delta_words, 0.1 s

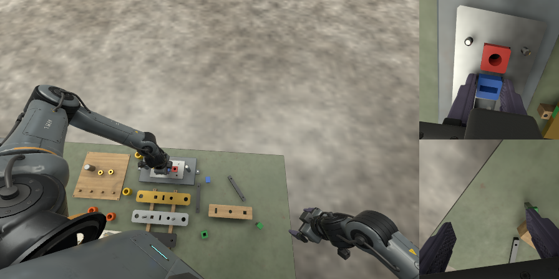R 355 727 -65, 0 100 0, -69 0 -72, 94. L -226 888 181, 1 100 0, -7 0 -100, 35. Base. Camera 939, 0 93 36, 100 0 0

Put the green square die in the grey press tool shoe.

L up 3 B500500500
